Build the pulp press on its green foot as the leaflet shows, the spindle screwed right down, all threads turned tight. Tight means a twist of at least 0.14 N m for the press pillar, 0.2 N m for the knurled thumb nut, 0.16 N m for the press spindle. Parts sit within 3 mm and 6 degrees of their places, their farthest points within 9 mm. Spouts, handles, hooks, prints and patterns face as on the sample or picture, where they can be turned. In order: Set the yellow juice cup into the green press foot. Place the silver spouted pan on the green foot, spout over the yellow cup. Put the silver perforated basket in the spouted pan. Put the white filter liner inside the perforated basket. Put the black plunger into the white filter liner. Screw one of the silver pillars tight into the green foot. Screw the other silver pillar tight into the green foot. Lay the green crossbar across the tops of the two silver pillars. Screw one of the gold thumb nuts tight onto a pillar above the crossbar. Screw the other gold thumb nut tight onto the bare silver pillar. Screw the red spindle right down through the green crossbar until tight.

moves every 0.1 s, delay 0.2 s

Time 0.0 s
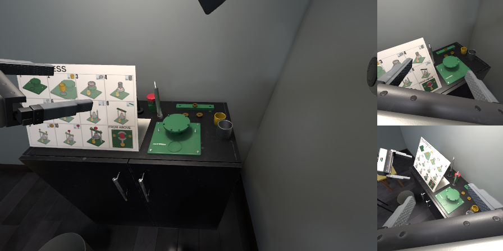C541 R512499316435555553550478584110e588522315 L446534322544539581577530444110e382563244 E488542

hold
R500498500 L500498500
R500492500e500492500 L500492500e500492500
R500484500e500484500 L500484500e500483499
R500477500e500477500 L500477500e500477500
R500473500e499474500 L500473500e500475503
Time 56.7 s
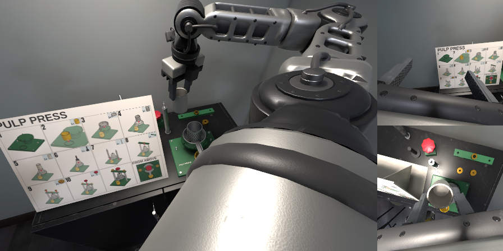C547 R496576358486598515573500568049e575527342 L399532258474539588594530514110e410561158 E443547

R513521492
R506520496500501500500
R502515498
R501511499
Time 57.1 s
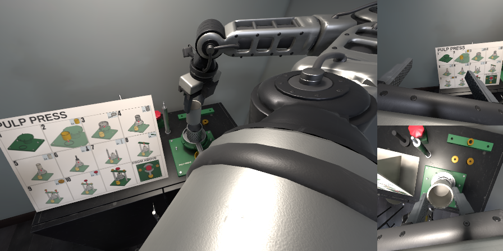C547 R506584353486598515575500566049e584524333 L399532258474539588594530514110e410561158 E443547

R500506500
hold
hold
hold
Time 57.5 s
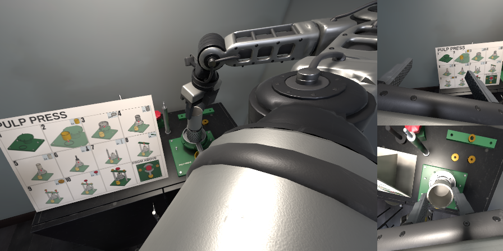C547 R506589352486598516575500566049e584524333 L399532258474539588594530514110e410561158 E443547

R500500501
R501501502
R502503502
R501504501
R500505500
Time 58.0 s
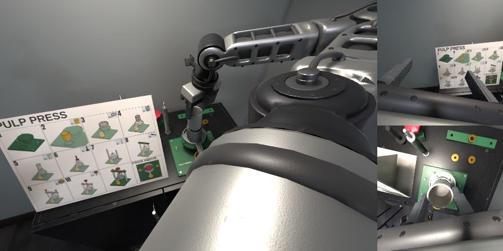C547 R506589353486598515575500566049e584524333 L399532258474539588594530514110e410561158 E443547

R500506500
R500506500
R500505500
R500505500
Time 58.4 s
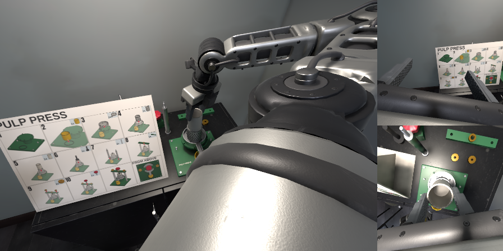C547 R507592353486598516575500566049e584523333 L399532258474539588594530514110e410561158 E443547

R500505500
R500506500
R500506500
R500506500
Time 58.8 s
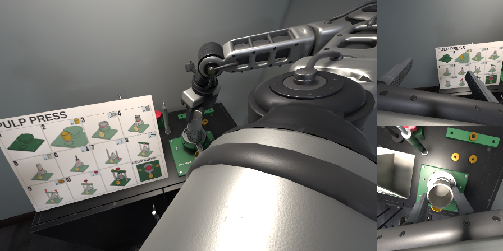C547 R507594353486598516575500566049e584523334 L399532258474539588594530514110e410561158 E443547

R500505500
R500505500
R500505500
R500505500
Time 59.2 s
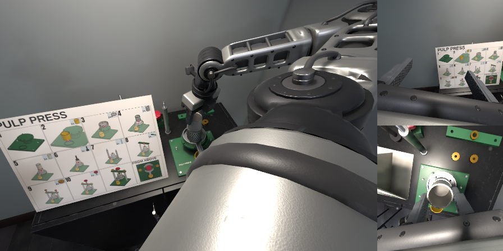C547 R507596353486598516575500566049e583523334 L399532258474539588594530514110e410561158 E443547

R500506500
R500506500
R500505499
R500505500
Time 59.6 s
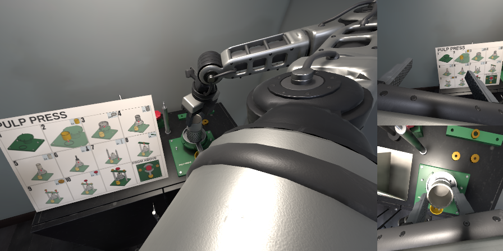C547 R507599353486598516575500566049e583523335 L399532258474539588594530514110e410561158 E443547

R500506500
R500506500
R500505500
R500505500
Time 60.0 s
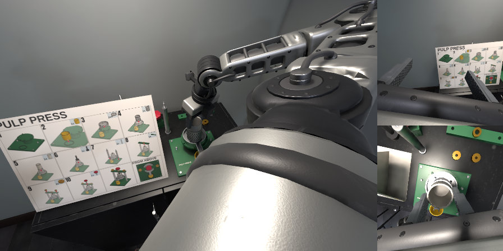C547 R507601353486598515575500566049e582524336 L399532258474539588594530514110e410561158 E443547

R500505500
R500506500
R500506500
R500504500
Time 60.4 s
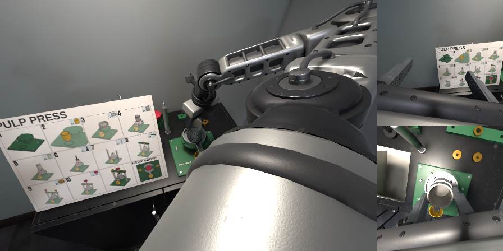C547 R507604353486598516575500566049e581524336 L399532258474539588594530514110e410561158 E443547

hold
hold
R500501500500500500519
hold
hold
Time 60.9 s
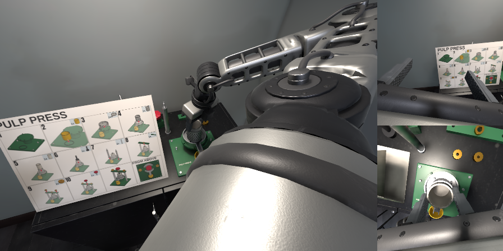C547 R507605353486598516575500566049e581524337 L399532258474539588594530514110e410561158 E443547

hold
R501494499e505503496
R502483498e508502492
R498472499500497500500
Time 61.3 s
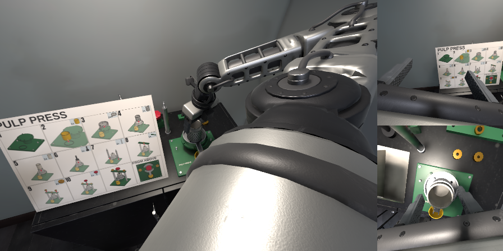C547 R507605353486598516575500566068e581524337 L399532258474539588594530514110e410561158 E443547

R489464503500493500500
R479467512500488500478
R470477524500484500500
R464487531500483500500
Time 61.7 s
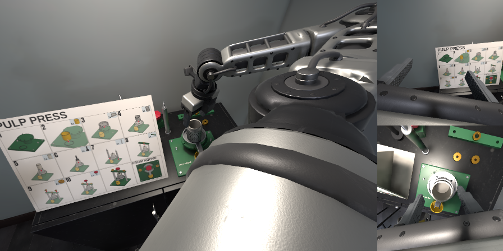C547 R505595353485598515572500569068e583525335 L399532258474539588594530514110e410561158 E443547

R461494533501483501500
R458498530501482501500
R456502525501482501500
R454506521501483501500
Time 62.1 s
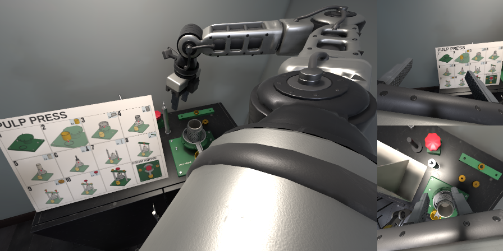C547 R493588363483598512556500583046e571528345 L399533258474539588594530514110e410561157 E443547

R453509516501483501500
R455515511501483501500e458508514
R459522505501485502500
R466526500501490502500
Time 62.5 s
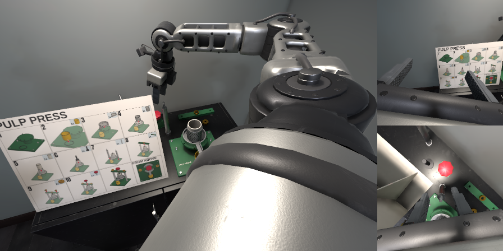C547 R471590374478597506529500596046e553533354 L399533258474539588594530514110e410561158 E443547

R476530494
R483528492
R487525492500500500500
R490520494
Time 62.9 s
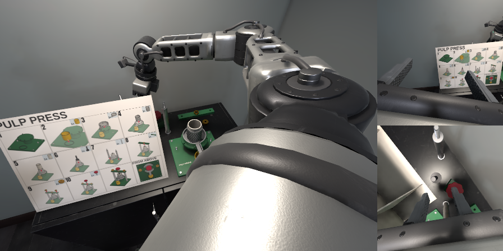C547 R457600374476597503514500599046e540537357 L399533258474539588594530514110e410561157 E443547

R493516495
R495510496
hold
hold
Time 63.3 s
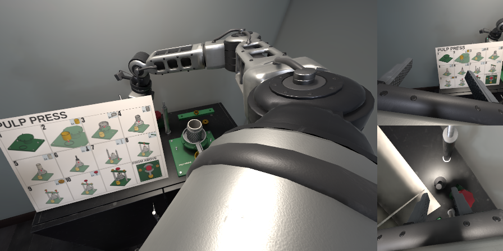C547 R452609371476597503514500599046e534541357 L399533258474539588594530514110e410561158 E443547

R500500500
hold
R499504501
R497512501500501500500
R495517501
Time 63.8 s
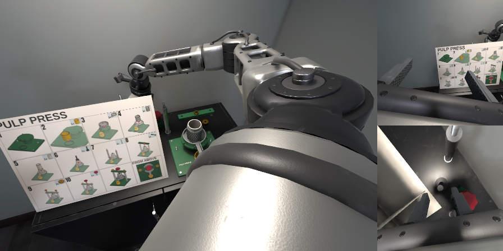C547 R451610371476597503514500599046e534541357 L399533258474539588594530514110e410561158 E443547

R495517501
R496515501
R497512501
R499508501
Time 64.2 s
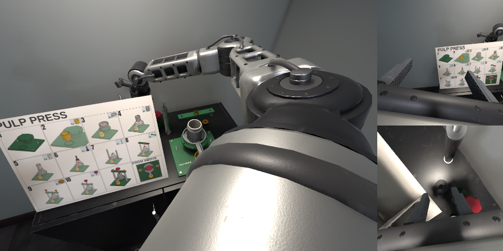C547 R450615371476597503515500599046e531544356 L399533258474539588594530514110e410561158 E443547

hold
hold
hold
R500499500500500500462
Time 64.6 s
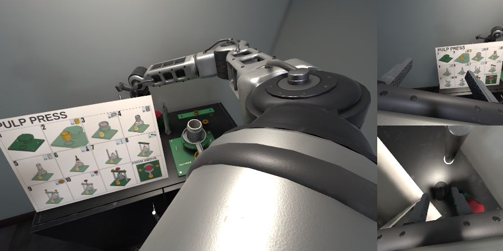C547 R449620371476597503515500599046e530545356 L399533258474539588594530514110e410561158 E443547

hold
hold
hold
hold
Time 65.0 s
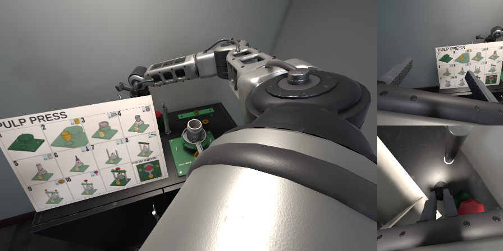C547 R449620371476597503515500599015e530545356 L399533258474539588594530514110e410561158 E443547

hold
R500490500500500500504
R501478500500498500500
R504465500500494500500
R509457500500490500500
R512452501500487500500
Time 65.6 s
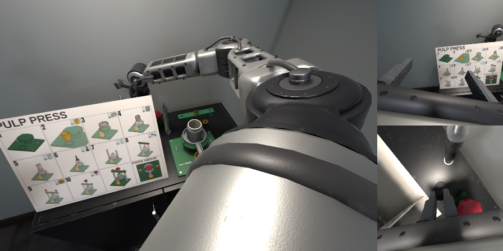C547 R449615371476597503514500599015e531543356 L399533258474539588594530514110e410561157 E443547

R513450501500486500500
R515450500500486500500
R517450500500486500500e516483499
R522452498499486500500e518485498
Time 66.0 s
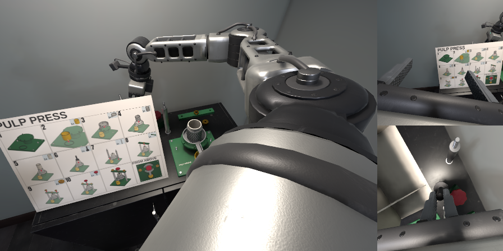C547 R454596372476597500496500600015e537537357 L399533258474539588594530514110e410561158 E443547

R527456496499486500500e521487497
R535465493500486500500
R541473489500486500500
R547484486500486499500
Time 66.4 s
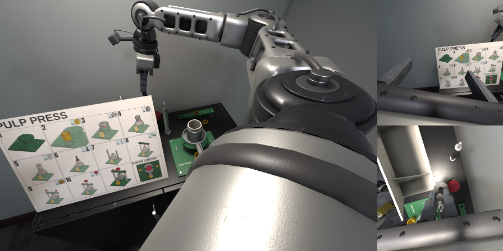C547 R463575371476597494476500597015e545531356 L399533258474539588594530514110e410561157 E443547

R549493483500486499500
R550499481500486499500
R548504479499487500500
R542511478499487500500
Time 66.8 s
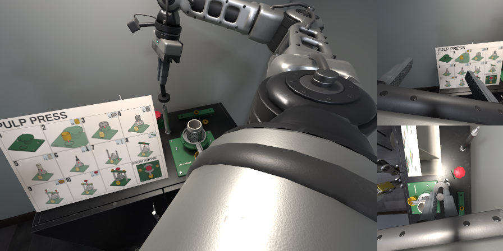C547 R479567366478597491458499591015e562529350 L399533258474539588594530514110e410561157 E443547

R536517479500488499500e532499476
R528521482500490499500e525501479
R521522485499492500500
R514521491499495500500
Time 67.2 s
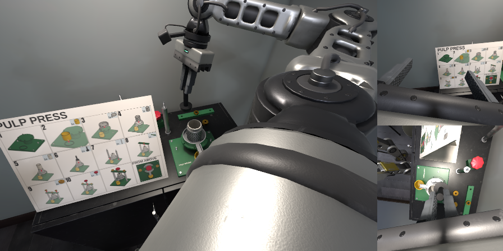C547 R500571356481597486440499580015e578527339 L399533258474539588594530514110e410561157 E443547

R507519496
R502516499
R500512499
R500505500
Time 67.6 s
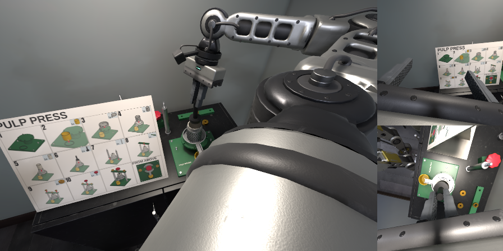C547 R507580352481597484433500575015e584527334 L399533258474539588594530514110e410561157 E443547

hold
hold
R500500501
R499502502501500500500
R499503502
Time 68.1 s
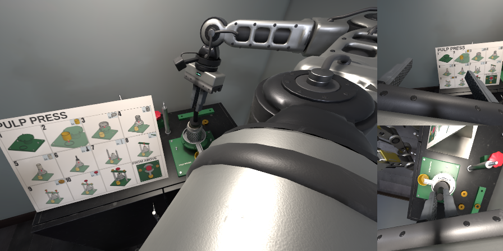C547 R507583352482597484434500575015e584527334 L399533258474539588594530514110e410561157 E443547

R499504501
R500505501
R500506500
R500506500
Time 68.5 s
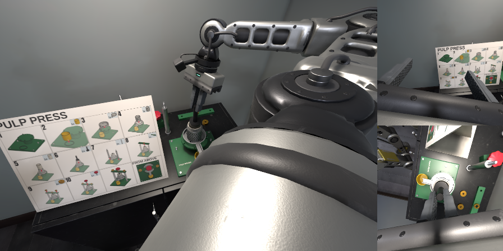C547 R507584352482597484434499575015e584527334 L399533258474539588594530514110e410561157 E443547

R500505500
R500505500
R500505500
R500505500
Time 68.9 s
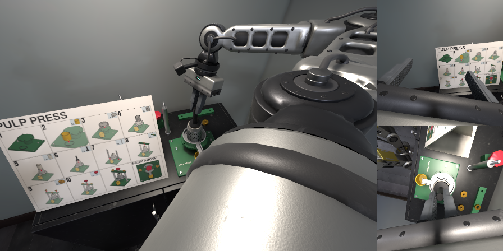C547 R507587352482597484433499575015e584527334 L399533258474539588594530514110e410561157 E443547

R500506500
R500506500
R500505500
R500505500
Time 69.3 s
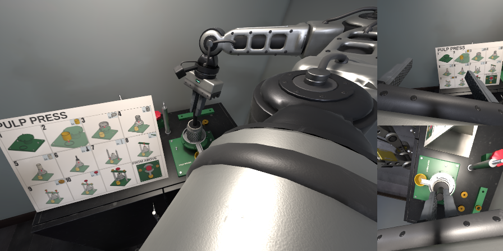C547 R507589353481597484433499575015e583527335 L399533258474539588594530514110e410561157 E443547

R500506500
R500506500
R500505500
R500505500
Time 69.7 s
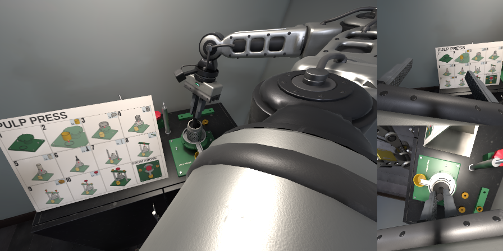C547 R507591352482597484433499575015e583526335 L399533258474539588594530514110e410561157 E443547

R500505500
R500506500
R500506500
R500505500
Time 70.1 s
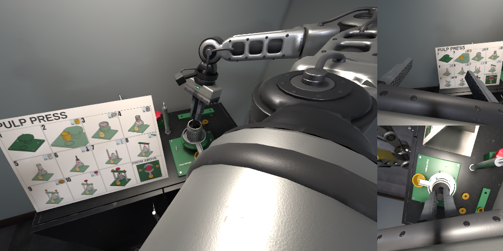C547 R507594352482597484433499575015e583526335 L399533258474539588594530514110e410561157 E443547

R500505501
R500505501
R500506500
R500506500
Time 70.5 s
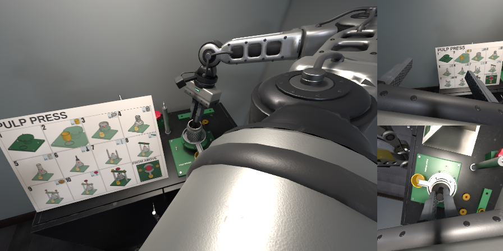C547 R507597353482597484434499575015e582526336 L399533258474539588594530514110e410561157 E443547

R500505500
R500505500
R500505500
R500505500
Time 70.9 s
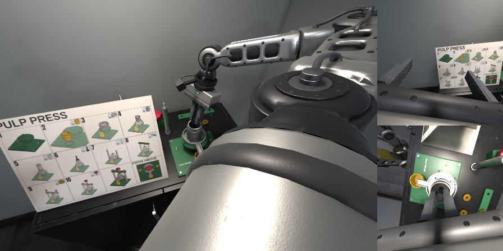C547 R507599353482597484434499575015e582526336 L399533258474539588594530514110e410561157 E443547

R500506500
hold
R500502500
hold
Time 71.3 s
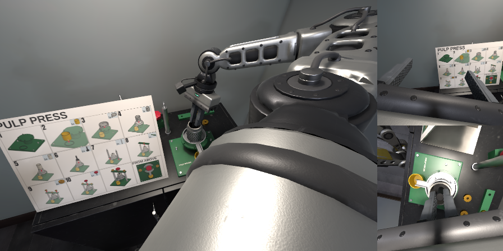C547 R507602353482597484433499575015e581526337 L399533258474539588594530514110e410561157 E443547

hold
R501501499
R501501499500500499500
R500501499
R500501499
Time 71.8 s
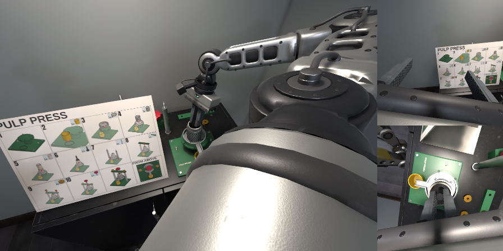C547 R507602353481597485434499575015e581526337 L399533258474539588594530514110e410561157 E443547

hold
hold
R500501500500500500521
hold
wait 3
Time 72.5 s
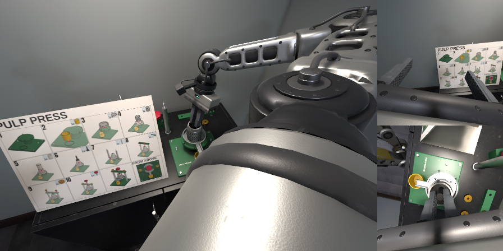C547 R507602352482597485434499575015e581526337 L399533258474539588594530514110e410561157 E443547

hold
R500498500
R502489501
R501478503500498500500e504502496
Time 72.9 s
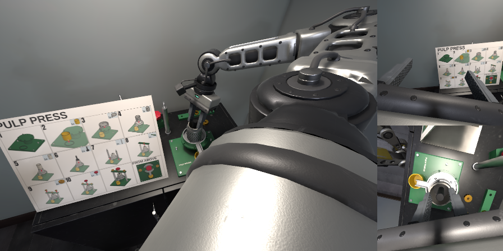C547 R507602352482597485434500575036e581526337 L399533258474539588594530514110e410561157 E443547

R490473509500492500500e493506507
R476473515500486500495
R466480517501483498500
R462487516503483497500
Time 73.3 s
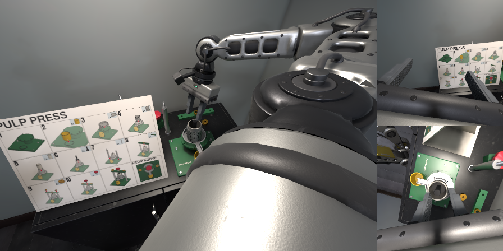C547 R504593355483597483428499569036e581527337 L399533258474539588594530514110e410561158 E443547

R460493512505483497500
R459496509506483497500
R458497509506483497500
R458498511507483497500
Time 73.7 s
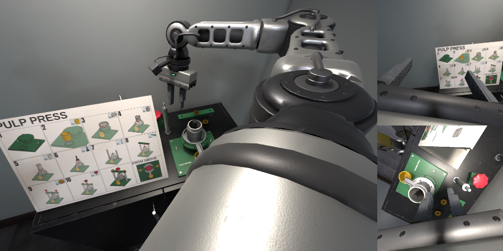C547 R488588361491598485413500549031e565530349 L399533258474539588594530514110e410561157 E443547

R459498514507483498500
R459498515507483498500
R459497516507483499500e456498506
R458497516506483500500e456496503
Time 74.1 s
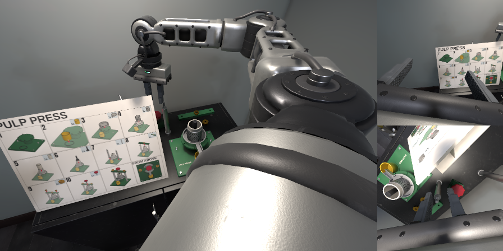C547 R472587365498600492404500528031e544532356 L399533258474539588594530514110e410561157 E443547

R458497517504483500500
R458498517502483500500
R461498517500484500500
R465498516500485500500
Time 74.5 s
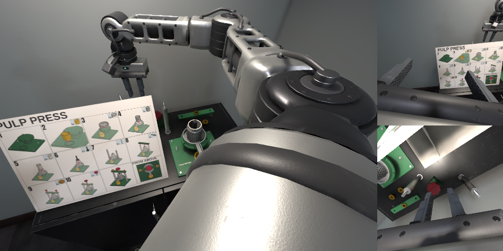C547 R452585373500600500400500500031e525531358 L399533258474539588594530514110e410561157 E443547

R470499516500487501500
R475500514501489501500
R482500512501492501500
R487500509500494500500
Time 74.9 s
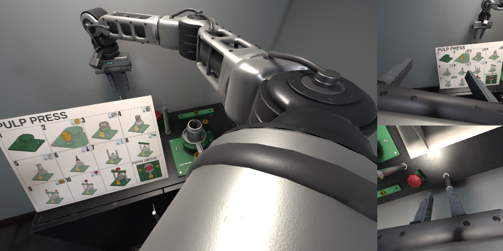C547 R438585380500600499402500479031e506531354 L399533258474539588594530514110e410561157 E443547

R493500505500497500500
hold
hold
hold
